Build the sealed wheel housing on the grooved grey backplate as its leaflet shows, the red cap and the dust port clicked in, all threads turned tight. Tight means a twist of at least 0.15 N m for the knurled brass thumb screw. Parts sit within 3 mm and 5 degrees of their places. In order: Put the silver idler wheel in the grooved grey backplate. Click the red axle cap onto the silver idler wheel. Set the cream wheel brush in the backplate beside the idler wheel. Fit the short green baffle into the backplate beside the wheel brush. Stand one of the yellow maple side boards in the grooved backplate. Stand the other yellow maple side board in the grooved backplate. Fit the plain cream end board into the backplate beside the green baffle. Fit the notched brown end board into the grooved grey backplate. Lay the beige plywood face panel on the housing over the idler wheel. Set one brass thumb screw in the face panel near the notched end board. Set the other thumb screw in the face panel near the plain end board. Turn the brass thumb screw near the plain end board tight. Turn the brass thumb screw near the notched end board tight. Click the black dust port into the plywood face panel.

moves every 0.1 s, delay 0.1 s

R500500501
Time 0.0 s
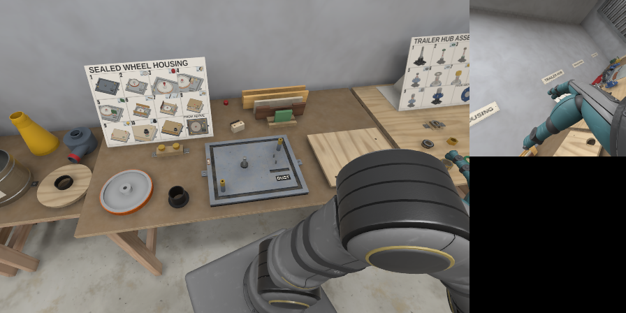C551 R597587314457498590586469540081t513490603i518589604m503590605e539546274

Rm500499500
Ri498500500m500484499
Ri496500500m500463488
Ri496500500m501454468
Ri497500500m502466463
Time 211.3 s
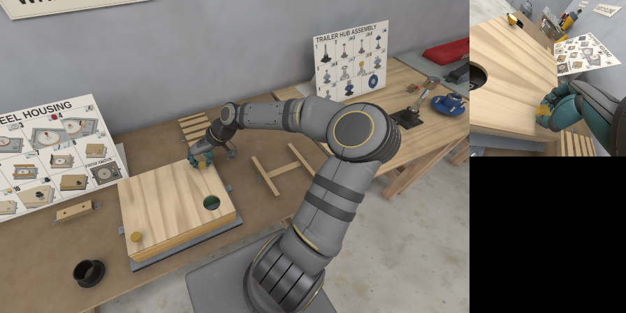C551 R478645360500600500400500507017t512524604i519553605m503553605e554564314

R501500499500567500500t505523492i498484494
R501500500501550500500
hold
Rt504521492
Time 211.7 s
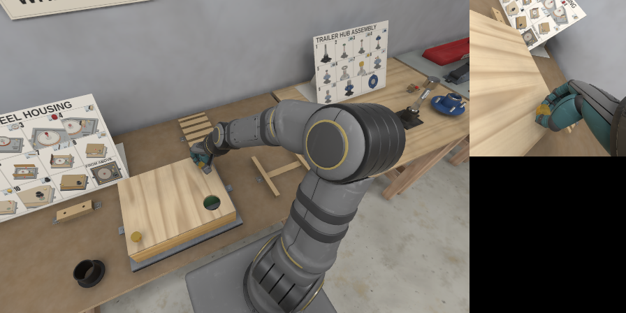C551 R478645360500600500425500566017t513524604i517554605m502553605e539550297

hold
hold
hold
R501500500500499500500t502516495i500487496m501496499
R501500500500497500500t501506499i500496499m500498500
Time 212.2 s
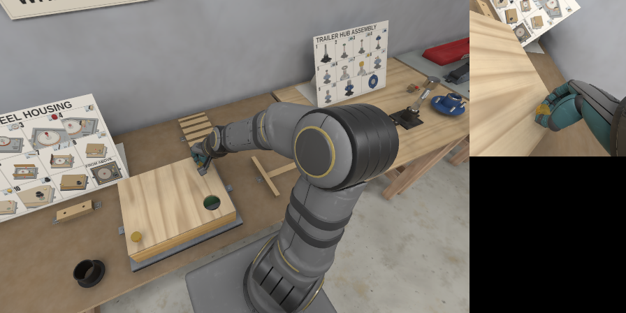C551 R478645360500600500429500571017t514524604i517554605m502552604e534548294

R501500500500493500500t500499500i500501500m500501500
R501500500500485500500t500499500
R500500500500468500500t500498500i499501500m500502500
R500499500500450500500t500498500i500501500m500502500
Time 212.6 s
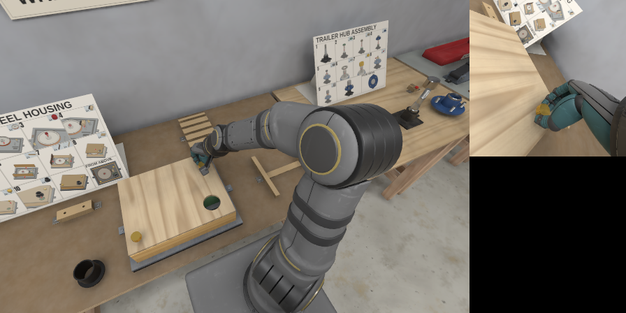C551 R478645360500600500425500566020t514523604i517557606m502554605e537549296

R500499500500437500500t500495500i500504500m500505500
R502499501500430500500t499496500m501506500
R502500502500429500500m501504500
R502501502500428500500i501501499
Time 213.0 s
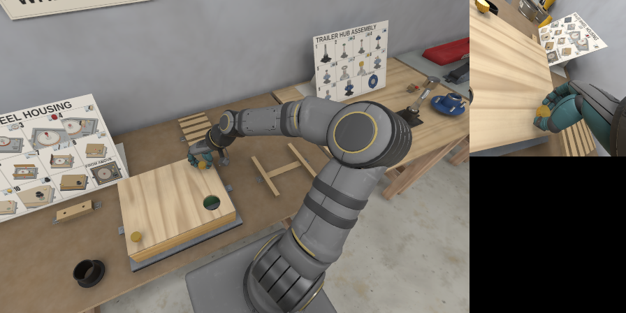C551 R477644359500600500401500515028t513519604i517560606m502559605e553561310

R501502501500428500500
R501501500500427500500i501500500
R501501499499427500500
R501500499499427499500
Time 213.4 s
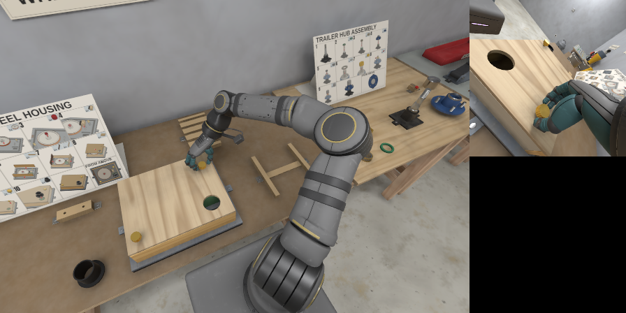C551 R478645360500600501419500441030t513518604i518561605m503561605e552577326

R500500499499428499500
R500499500500428499500
R500499500500428499500
R500498500500431499500
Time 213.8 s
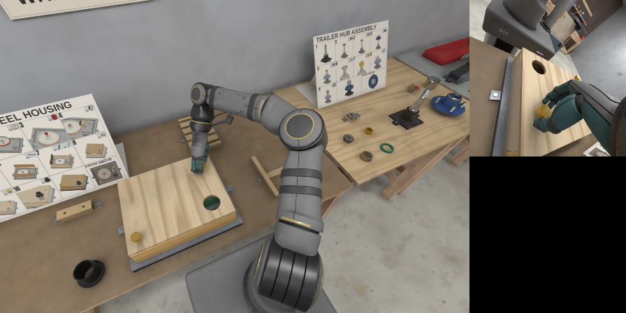C551 R478645360499600500483500401030t513518604i518561605m503561605e538586335

R499498499500449499500
R499498499500470499500e484503501
hold
R500499500500496500500
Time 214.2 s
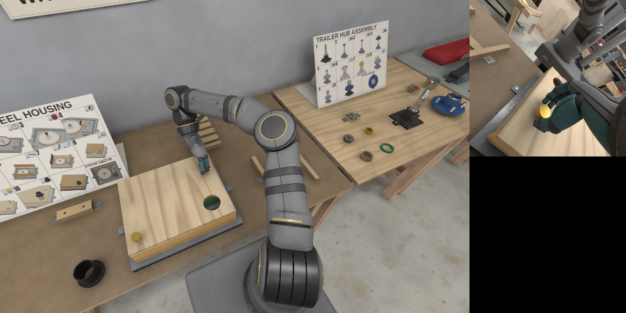C551 R478645360500600500543500410030t513518604i518561605m503561605e527588337

hold
hold
R501499500500501500500t500502500i500497500m500497500
R501500500500503500500t500505500i500494500m500495500
R501500500500504500500
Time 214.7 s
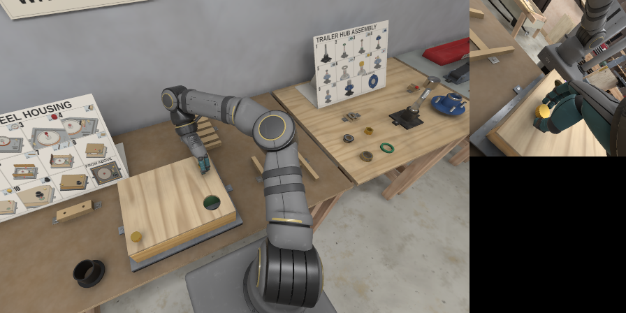C551 R478645360500600500546500411029t513518604i518560605m503560605e526588337

R500500500500506500500t500504500i500494500m500495500
R500499500500511500500t500502500i500498500m501500500
R500499500500520500500t501510498i499494498m500498499
R501500500500536500500t502520493i499488495m500495497
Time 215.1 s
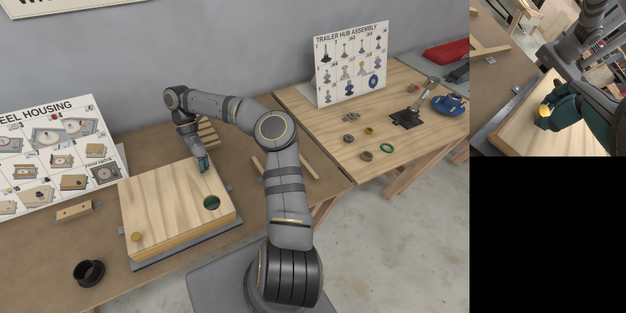C551 R478645359500600500541500409021t513521605i518555606m503555605e527588337

R501500500500551500500t503526490i499484493m500493497
R501499500500562500500t502517494i499489496m500497499
R500499499500567501500t503518494i499488496m500497499e549486486
R500499499500569501500t504521492i499486495m500495498
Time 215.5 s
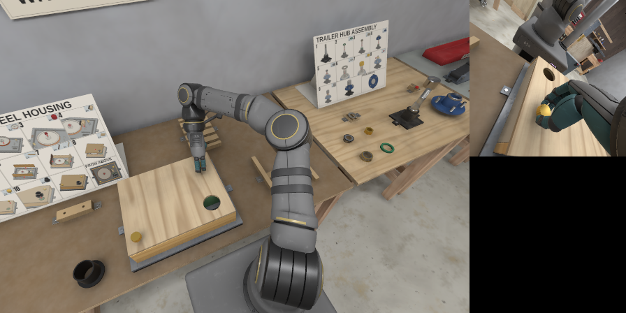C551 R478645360500600500497500400017t512524604i518554605m503554604e535586336

R500499500500569501500t504518494i499488496m501496499
R500499500499570500500t503515495i499490496m501497499
R500499500499570500500t503517495i500489496
R500499500499570501500t503516496
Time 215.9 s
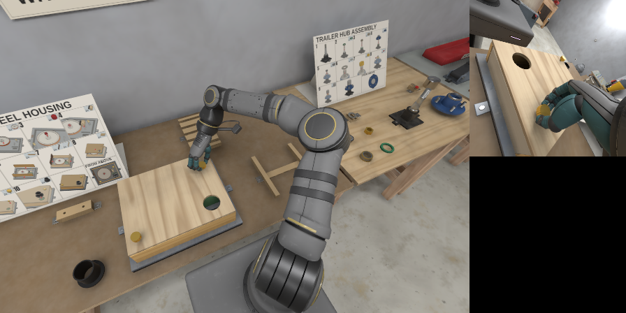C551 R478645359500600501431501428018t512523604i517554605m504554604e550580329

R500499500500570501500t503518494i499488496m500496498
R501499500500569501500t504521492i499486495m500495498
R500499500500569500500t505523491i499485494m500494498
R501500500500569500500
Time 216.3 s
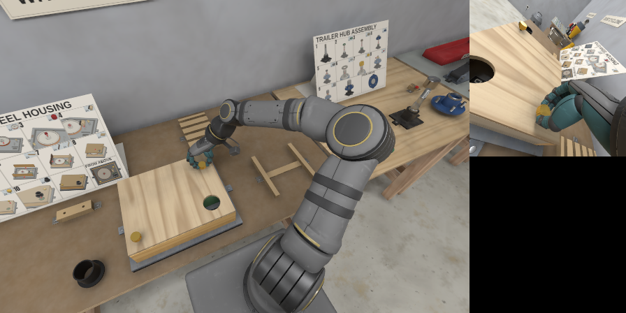C551 R478645359500600500400500495017t511524604i518554605m503554604e555566314

R501500500500566500500
R501500500501549500500m500493497
R501499501501529500500
hold
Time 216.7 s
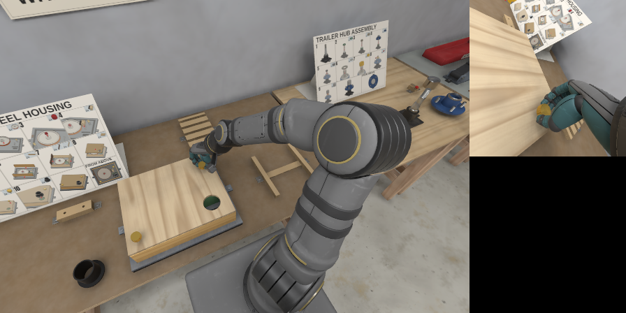C551 R478645359500600499420500560017t511525603i519554605m503555604e541551298

hold
Rt505521492i498483494
hold
Rt503516495i498487496m501495499
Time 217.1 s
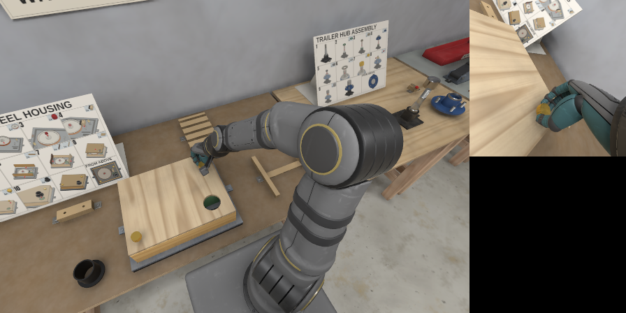C551 R478645360500600500427500569016t513525603i520555605m503554604e536549295

R500499500500498500500t501506499i499495499m500498500
R500499500500496500500t500499500i500501500m500501500
R500499500500491500500t500499500
R500500500500484500500t500498499i500501499m500502499
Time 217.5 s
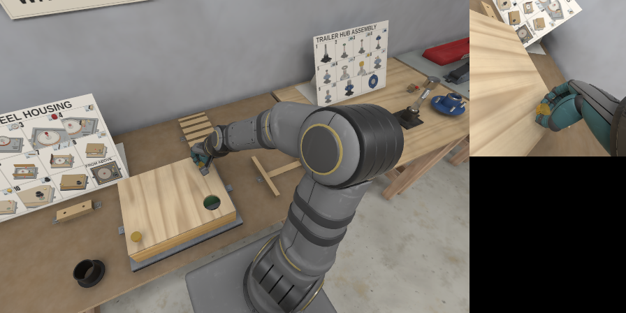C551 R478645360500600500427500568019t513524604i520556605m503555605e537549295

R499500501500467500500t500498500i500502500m500502500
R499499500500450500500t500497500i500503500m500503500
R500499501500436500500i500502500m500503500
R501499502500430500500i500500499m500501500
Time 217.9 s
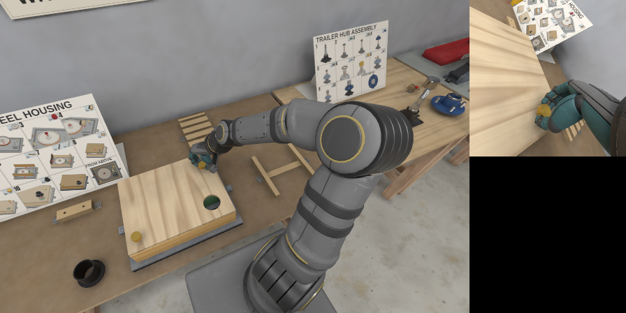C551 R478645359500600500411500546024t513522604i520559605m503558604e547554303

R501500502500428500500t500498500i499500500m500501500
R501501501500428500500t500498501m500501501
R501501500500428500500i499501501
R501501500500427500500i499501500
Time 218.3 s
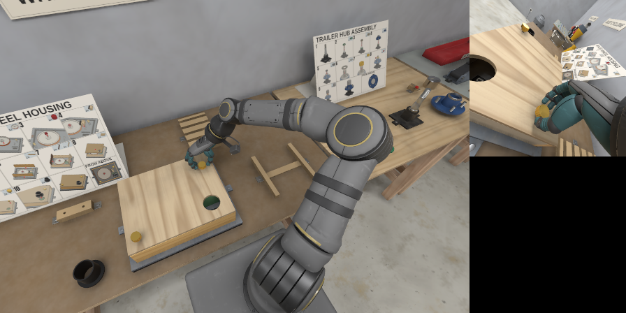C551 R478644360500600500404500472028t512519604i519560605m503560605e556571320

R501501500500427500500t500499500
R501501500499427499500
R501500499499428499500
R500499499500428499500
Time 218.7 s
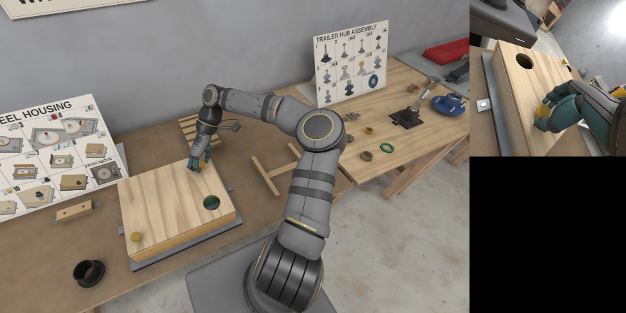C551 R478645360499600501451500413030t512518604i518561605m503560605e545584332

R500499499500427499500
R500498500500431499500
R500498500500449499500
R500498500500470499500
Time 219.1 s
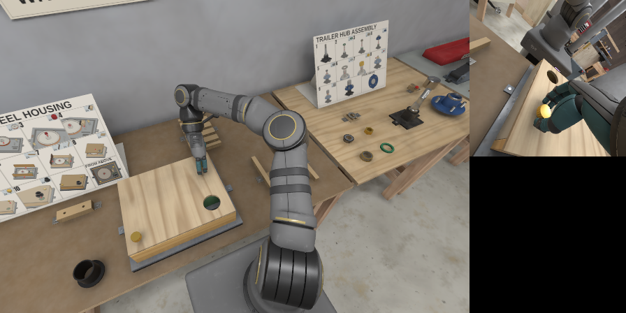C551 R478645360499600500525500403030t512518604i518561605m503560605e530588337

hold
hold
R500499500500499500500
hold
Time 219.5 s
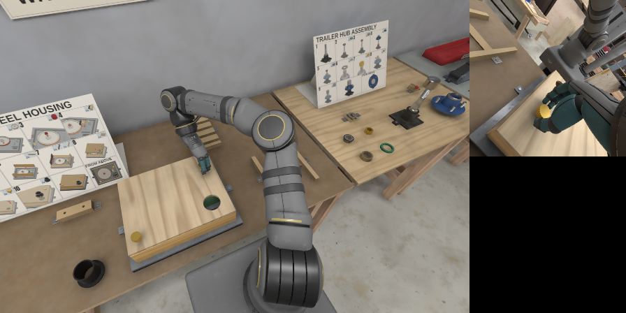C551 R478645360500600500550500413030t512518604i518561605m503560605e526588337

hold
R500500500500501500500t500503500i500498500m501497500
R500500500500502500500t500505500i500496500m501495500
R501500500500504500500m500495500
R501499500500506500500t500504500i500496500m500495500
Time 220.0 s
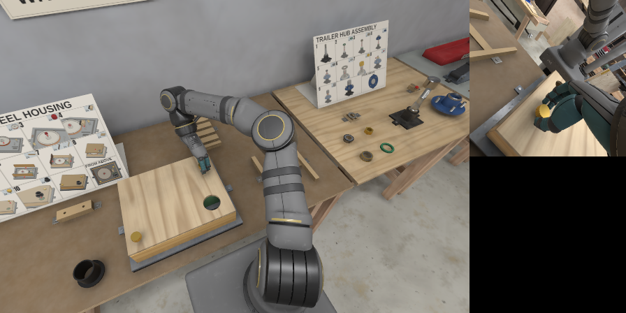C551 R478645360500600500549500413026t512520604i518559605m504558605e526588337

R501499500500512500500t500499500i500496500
R500499500500520500500i500496500e511503501
R501500500500535500500t501506498i499498499
R501500500500550500500t502517496i499493498m500495498
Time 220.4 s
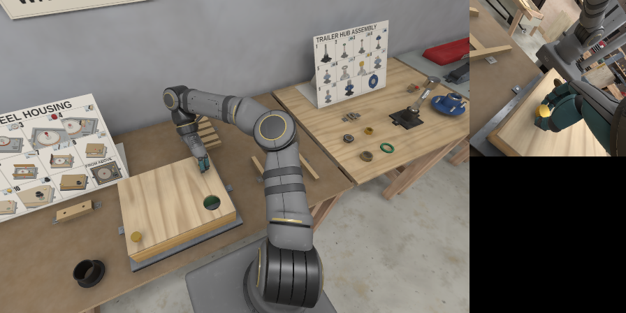C551 R478645360500600500540500408022t512520605i518555605m504554606e527588337

R501500500500562500500t502520494i499490496m500493497
R500499500500567500500t503520494i500489496
R500499500500570501500t503521493i499488496m500493497
R500499500500570501500t504524491i499487495m501492496e551477474
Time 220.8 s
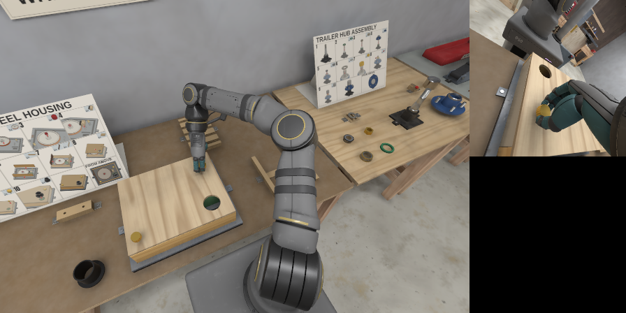C551 R478645359500600500484500401017t511523604i518553604m503553605e538586335

R500499500500570501500t504525491i499486495m501491496
R500499500499570501500t503517495i500490497m501494498
R500499500499570501500t503519493i499489496m500493497
R501499500499570501500t504522492i499487495m500492496
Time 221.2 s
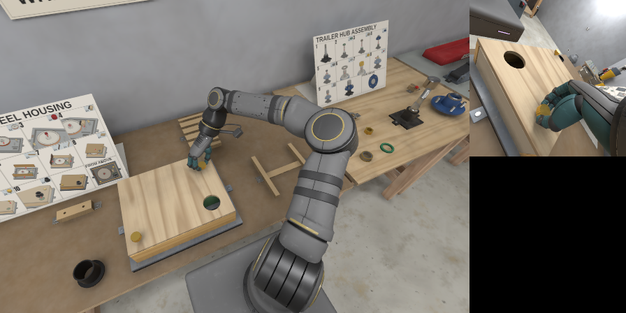C551 R478645360500600501421501439017t511524604i518554605m504553605e552578327

R501500500500570500500t504524491i499486495m500491496
R500500500500569500500
R500500500500569500500
R501500500500566501500
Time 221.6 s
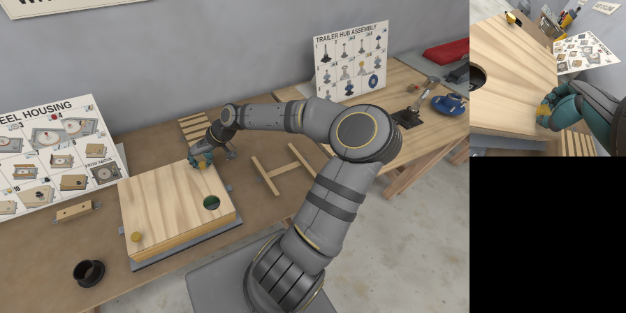C551 R478645359501600500400501509017t511524604i519553605m503553605e555563312

R501499501501549501500
R502499501501529500500
R502499501501512500500
hold
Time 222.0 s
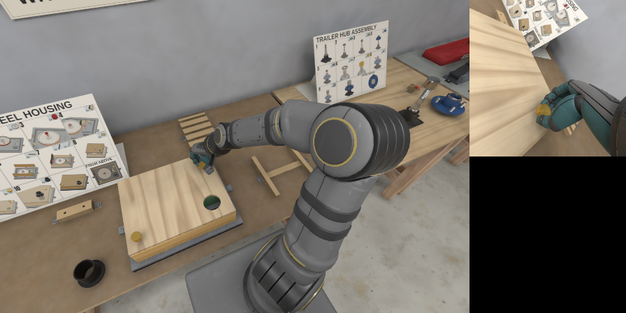C551 R478645360500600500422500563016t511525604i519554605m503554605e540550298

Ri498484494
hold
R501500500500500500500
hold
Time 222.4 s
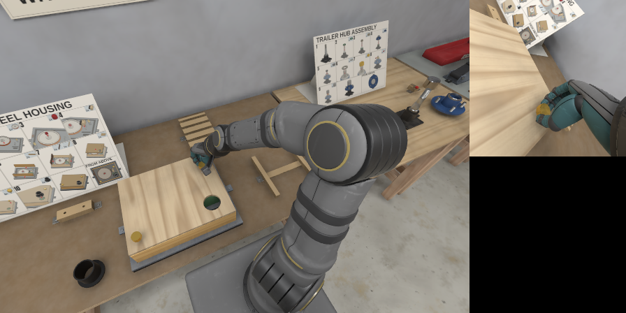C551 R478645360500600500424499565016t512525604i519554605m503554605e539550297

hold
hold
R501499500500497499500t503519493i498486495m501492497
R501499500500495499500t501508498i499494498m500496499
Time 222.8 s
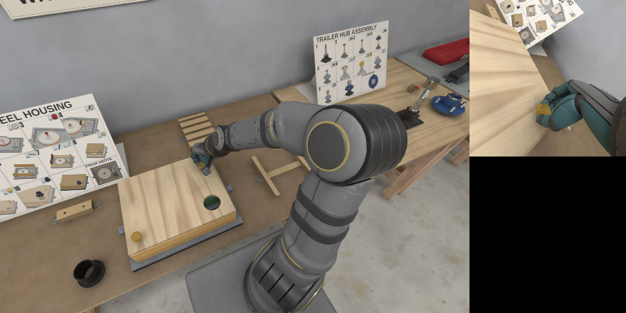C551 R478645360499600500425499566016t512525604i519554605m503554605e539550297

R501499501500491499500t500499500i501500500m499500500
R500500501500484500500i501500500m500501500
R500500500500466500500t500498500i500501500m500501500
R500500500500449500500t499498500i500501500m501502500
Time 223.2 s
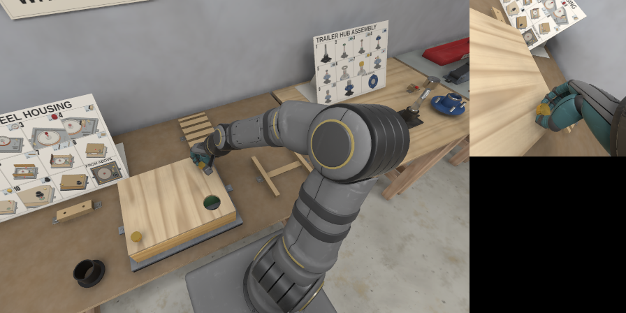C551 R478645360500600500421500561020t513524604i519557605m503555606e541551298

R500499501500435500500t499495500i500504500m500505500
R500499501500430500500t500495500i499504500m501505499
R501500502500428500500i499502500
R501501501500427500500t501499500m500501500
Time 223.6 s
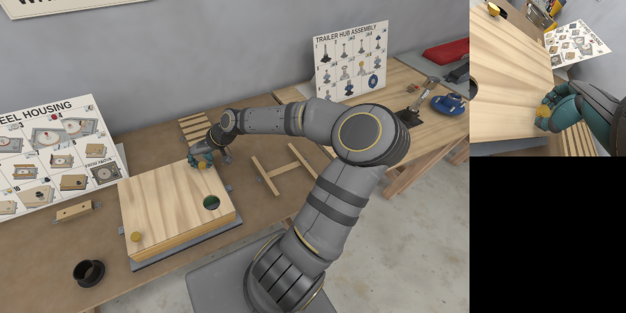C551 R478645359500600500400500506028t512519604i519560605m503560605e556565313

R501501501500427500500
R501501500500427500500
R501501500500427499500
R501500499500427499500
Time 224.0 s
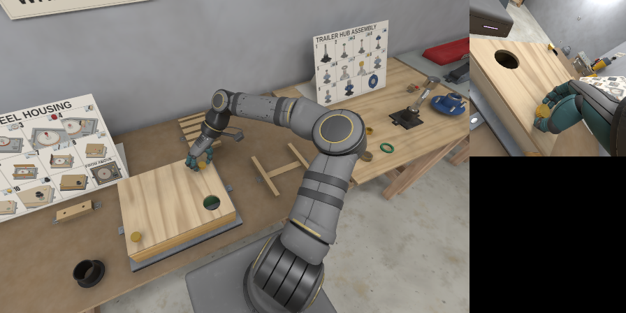C551 R478645360499600501425500434030t513518604i518561605m503561605e552580328

R500499499500427499500
R500499499499427499500
R500499500500427499500
R499498500500430499500
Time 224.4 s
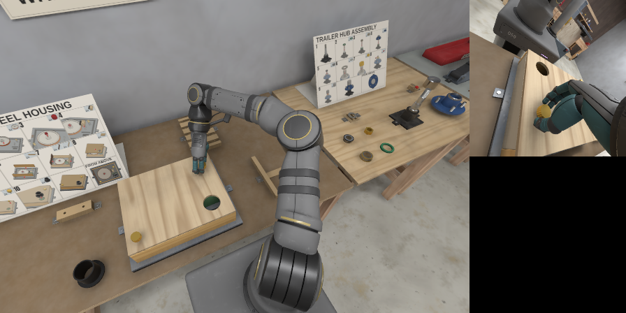C551 R478645360499600500493500400030t513518604i518561605m503561605e537588336

R499498500500449499500
R499498500500470499500
R500498500
hold
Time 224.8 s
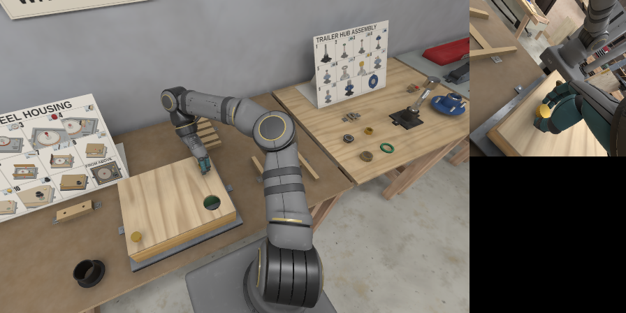C551 R478645360500600500552500414030t513518604i518561605m503561605e526589337

hold
hold
R501500500500501500500t500502500i500498500m500497500
R501500500500502500500t500504500i500495500m500495500
R501500500500504500500m500495500
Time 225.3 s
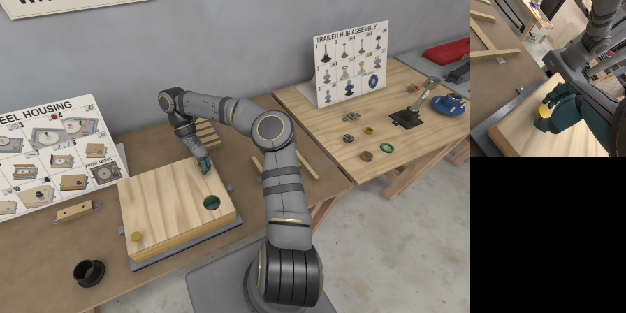C551 R478645360500600500554500416029t513519604i518560605m503560605e525588337

R500500500500506500500t500501501i500495500m500495500
R500500500500512500500t500501500i500499500m500499500
R500500500500520500500t501510498i499495499m500498499
R500500500500535500500t502519494i499489496m500495497
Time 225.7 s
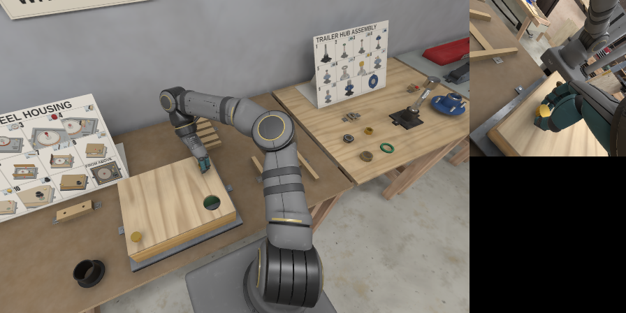C551 R478645360500600500549500413022t513520605i518555605m503555605e526588337

R501499500500550500500t502522492i499487495m500494497
R501499500500562500500t503522492i499485495m501493498
R501499500500567501500t503522492
R500499500500569501500t504524491i500484494m501493498
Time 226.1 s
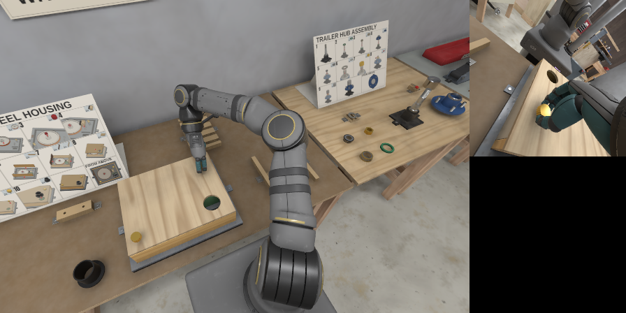C551 R478645360500600500507500400017t512524604i517554605m503553604e533587336

R500499500500570501500m500492497e551478476
R500499500499570500500
R501499500499570500500t504524491i498484494
R501499500499570501500
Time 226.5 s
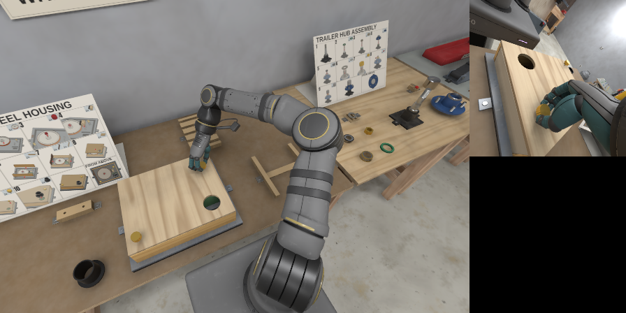C551 R478645360500600501438501421016t512524604i519553605m503553605e548581330

R501499500500570501500
R501499500500570501500
R501499500500570500500
R501499500500570500500
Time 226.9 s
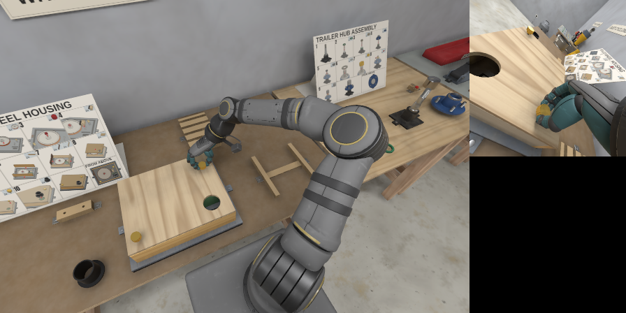C551 R478645360500600500401500484016t511524604i519553605m503553605e556568317

R501500500501566500500
R502500500501549500500
R502499500501529500500t506524491
hold
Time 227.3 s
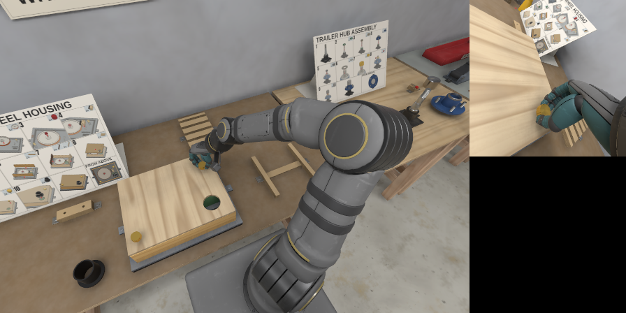C551 R478645360500600500414500552016t511524604i519553605m503553605e544553301

Rt505522492
hold
hold
R501500500500500500500t504520493i498484494m501493497
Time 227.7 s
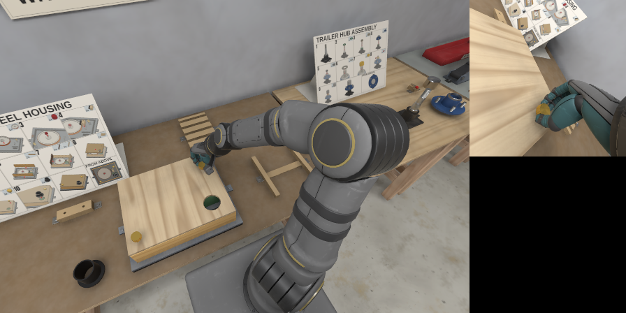C551 R478645360499600500421499561016t513525604i519554605m503553605e541551298

hold
hold
hold
R500499500500497499500t502517494i499486495m500494498
